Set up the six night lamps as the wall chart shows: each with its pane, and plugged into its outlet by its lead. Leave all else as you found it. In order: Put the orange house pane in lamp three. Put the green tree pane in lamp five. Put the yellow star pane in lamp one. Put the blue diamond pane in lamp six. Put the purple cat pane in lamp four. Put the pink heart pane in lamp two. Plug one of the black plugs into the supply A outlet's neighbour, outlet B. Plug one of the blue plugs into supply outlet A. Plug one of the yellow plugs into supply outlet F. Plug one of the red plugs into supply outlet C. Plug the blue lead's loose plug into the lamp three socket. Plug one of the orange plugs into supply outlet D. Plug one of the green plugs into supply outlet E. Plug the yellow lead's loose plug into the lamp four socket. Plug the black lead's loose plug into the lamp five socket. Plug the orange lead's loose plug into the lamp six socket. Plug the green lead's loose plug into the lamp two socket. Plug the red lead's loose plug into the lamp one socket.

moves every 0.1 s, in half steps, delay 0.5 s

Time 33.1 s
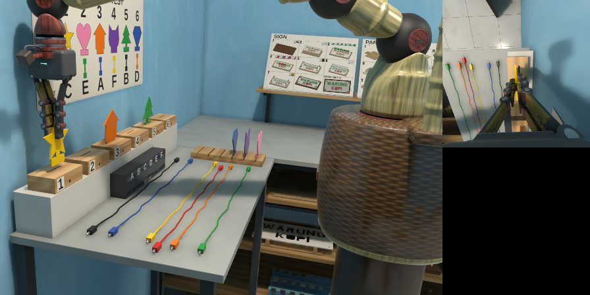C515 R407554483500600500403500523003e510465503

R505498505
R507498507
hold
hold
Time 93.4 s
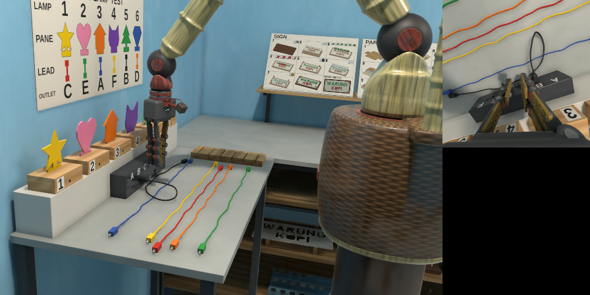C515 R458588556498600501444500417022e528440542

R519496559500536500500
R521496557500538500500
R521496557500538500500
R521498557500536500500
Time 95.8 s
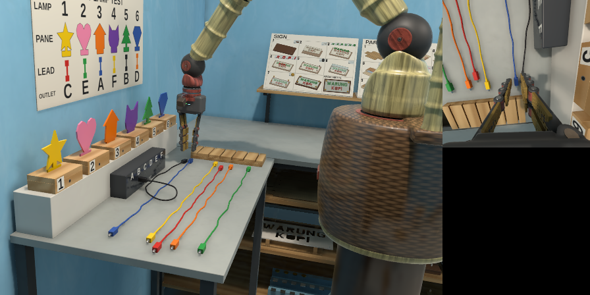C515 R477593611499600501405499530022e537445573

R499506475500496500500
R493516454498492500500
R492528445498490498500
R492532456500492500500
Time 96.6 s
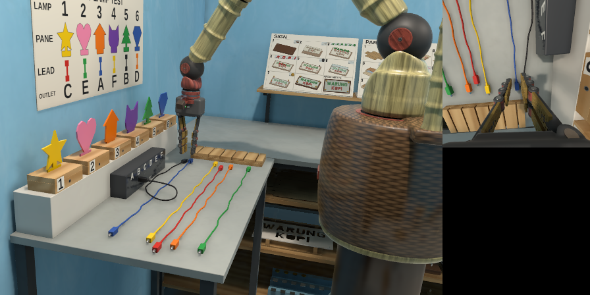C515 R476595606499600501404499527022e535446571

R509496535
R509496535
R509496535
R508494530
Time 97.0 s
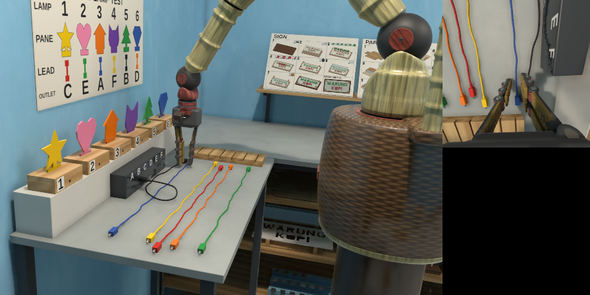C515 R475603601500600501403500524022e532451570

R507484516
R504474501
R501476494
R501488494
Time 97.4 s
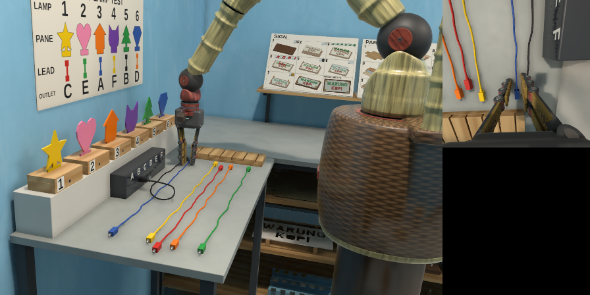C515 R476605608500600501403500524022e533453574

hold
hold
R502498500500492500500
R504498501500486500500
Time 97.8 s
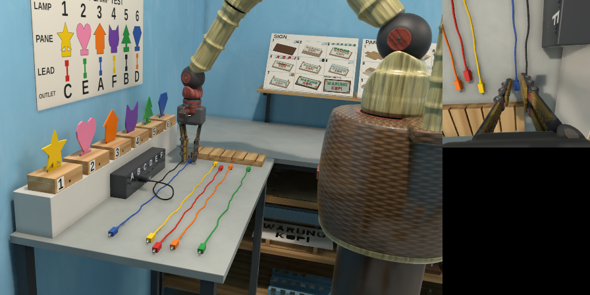C515 R477601612500600501403499524022e535451575

R506502499500486500500
R504506499500490500500
R502512498
R500514500
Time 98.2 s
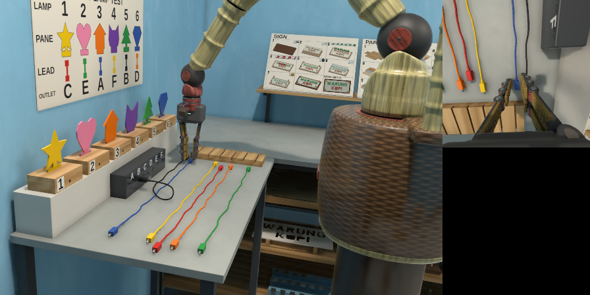C515 R477601612500600501403500524022e535451575

R502514498
R502512498
R502506498
R502504498500500500490
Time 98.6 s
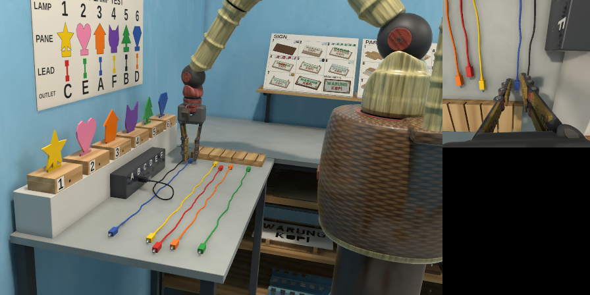C515 R478602612500600500401500515022e535452576

R500504498500500500490
R500504498500500500490
hold
hold
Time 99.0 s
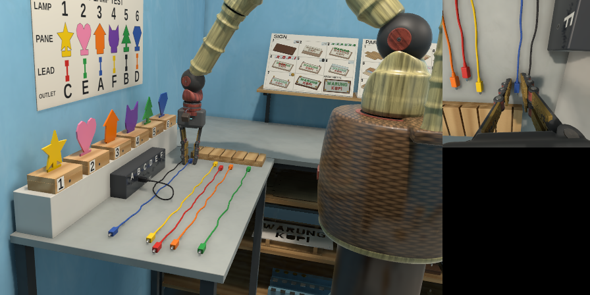C515 R478606612500600500401500514022e534455576

R503504496500500500480
hold
hold
hold
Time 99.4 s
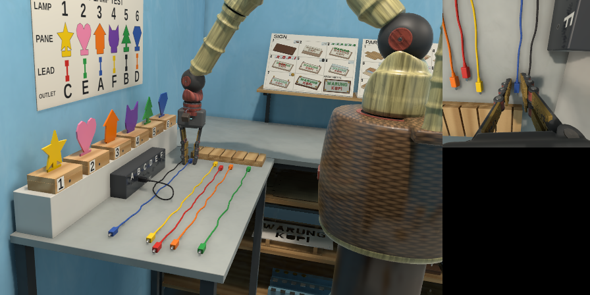C515 R478606612500600500401500514021e534455577

R505502497500500500500
hold
hold
R503472495500494500500
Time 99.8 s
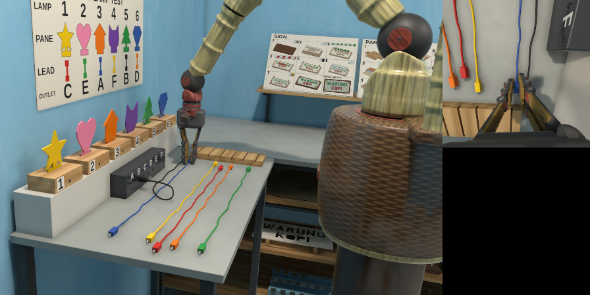C515 R477606612500600500401500514012e534455576

R500442492500486500500
R494412487500476500500
R496406477500468498500
R493416464500464500500
R490436449500462500500
R487460432500462498500
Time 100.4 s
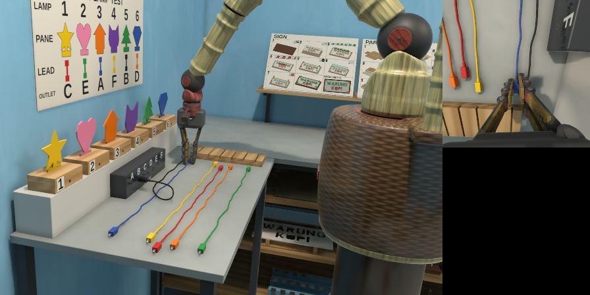C515 R478605612500600500401500513012e534454576

R483474421500462498500
R483488411500462498500
R482494407498462500500
R482496405498462500500
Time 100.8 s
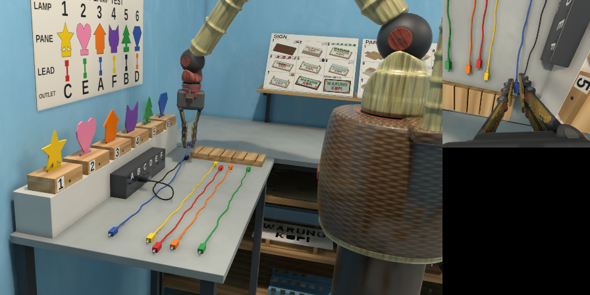C515 R476587608499600501400499492012e538440571

R480494406500462502500
R480496404500462502500
R482498405498462500500
R480496406498464500500
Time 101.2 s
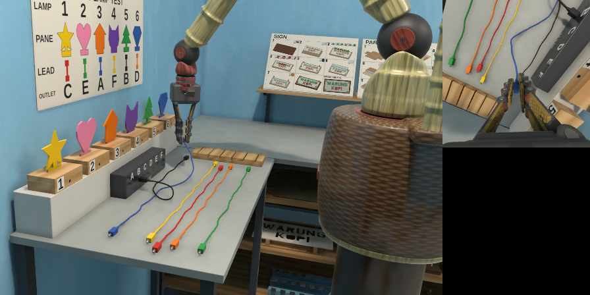C515 R472582592500600502407500464012e537435561

R479496408498464500500
R481498409500462502500
R483502409500462502500
R484514415498462502500
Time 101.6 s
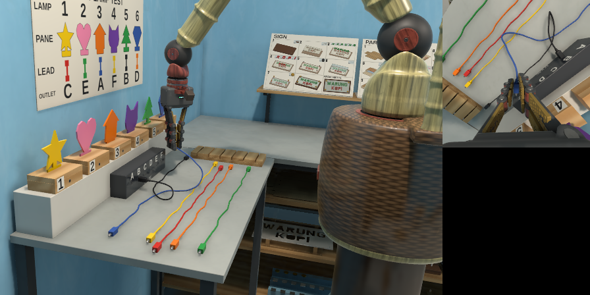C515 R467582572499600502420500440012e535433550

R485528424498462500500
R487548434498462500500
R487560444500464502500
R485562464500474502500
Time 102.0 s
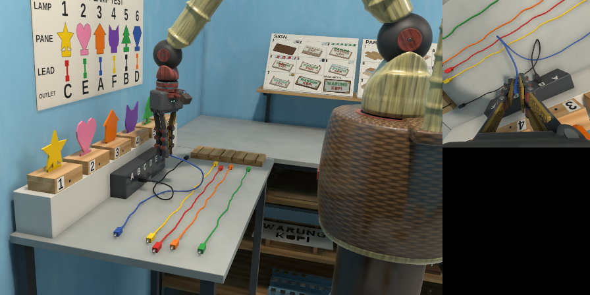C515 R462582552499600502440501420012e532434539

R478550486500486502500
R484526497498494502500
hold
hold
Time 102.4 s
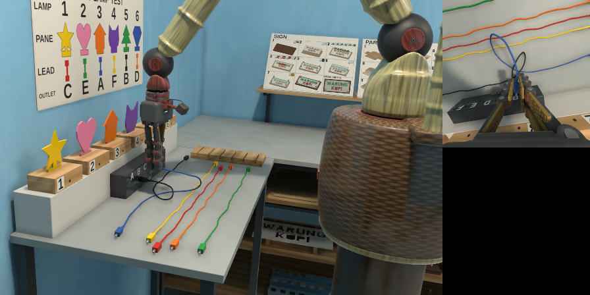C515 R458588535499600501464501407012e527439530

hold
hold
hold
hold
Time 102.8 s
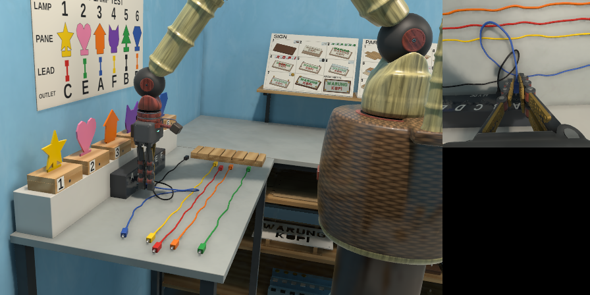C515 R454599530499600501477501403012e522449527

hold
R504496503
R503494505
hold
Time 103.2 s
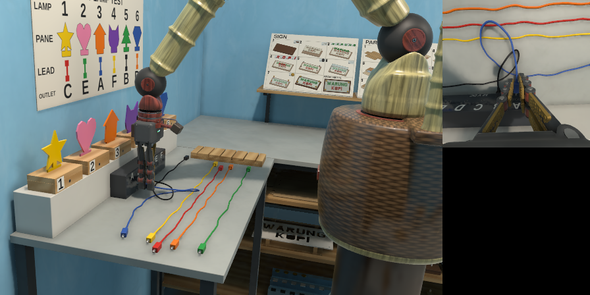C515 R454599530498600501477500403012e522448527

hold
hold
R496498501
R489498504
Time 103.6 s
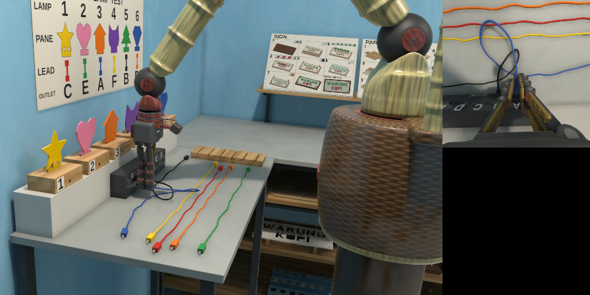C515 R454599530499600501477500403012e522448527

R489498506
R489498506
R489496504
R489496504
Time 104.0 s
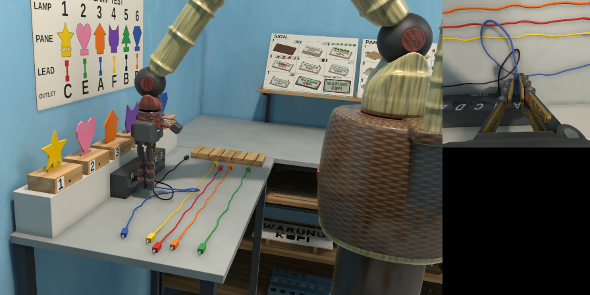C515 R454599530499600501477500403012e522448527

R487496506
R484496507
R482496507
R480496506
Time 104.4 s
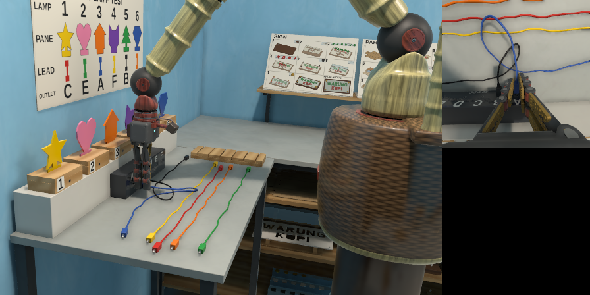C515 R451599531499600501477500403012e521450528

R484496507
R487496506
hold
hold
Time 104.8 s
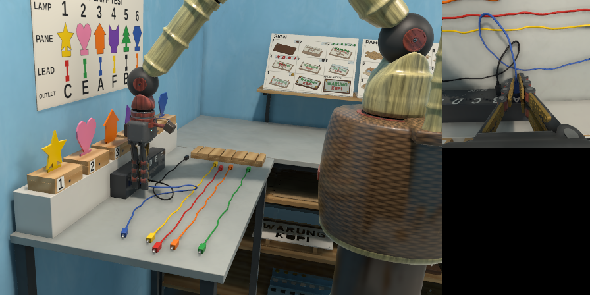C515 R450599531500600501477500403012e520451528

R491496504
R495496503
R500496502
R504496501
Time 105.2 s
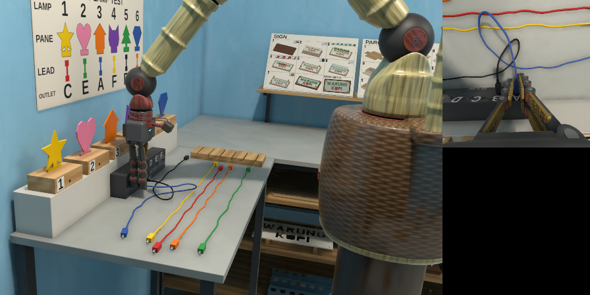C515 R449599532500600500477500403012e519453528

hold
R504496501
hold
hold
hold
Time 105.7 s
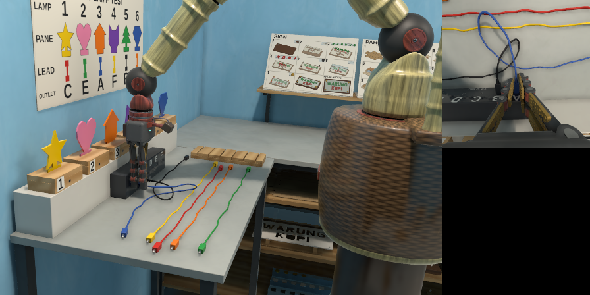C515 R449599532499600501477500403012e520452528

hold
R506496499
hold
hold
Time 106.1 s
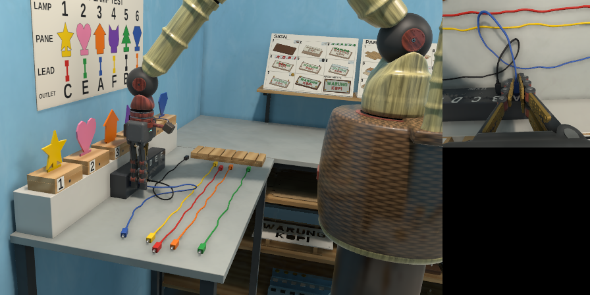C515 R449599532499600501477500403012e520451528

R506496499500500500514
R506496499500500500510
hold
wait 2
R502496502
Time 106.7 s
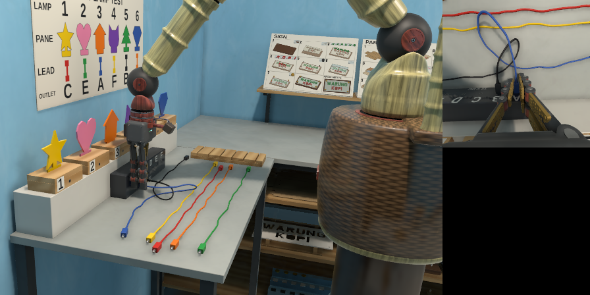C515 R449599532498600501477501403012e520451528

hold
hold
hold
hold
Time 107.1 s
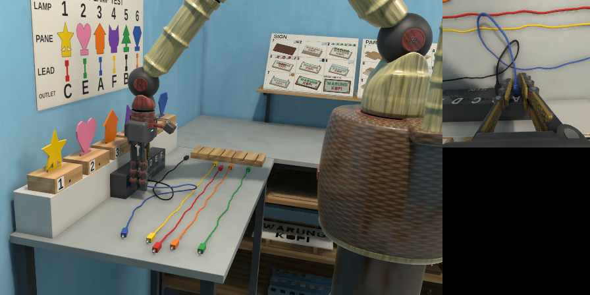C515 R449599531498600501477501403024e520451528

hold
R509468506500504500500
R519440516500510500500
R530438534500522502500
R540460553500532500500
R542478563498538498500
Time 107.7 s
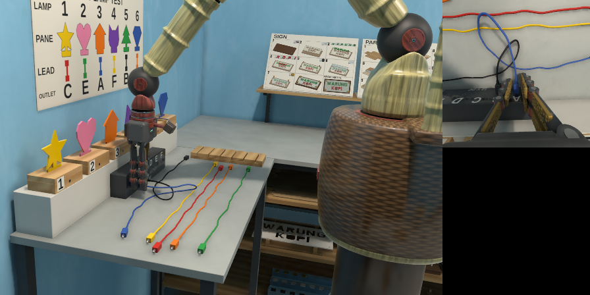C515 R449599531498600501477501403022e520451528

R540488567498540498500
R544496568500540500500
R544496568500540500500
R546496568500540500500
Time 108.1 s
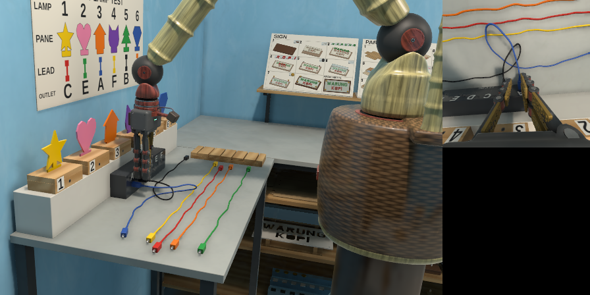C515 R452590534498600501469500405022e525443530

R546494568500540500500
R546496568500540498500
R546498568500540498500
R544498568500538498500
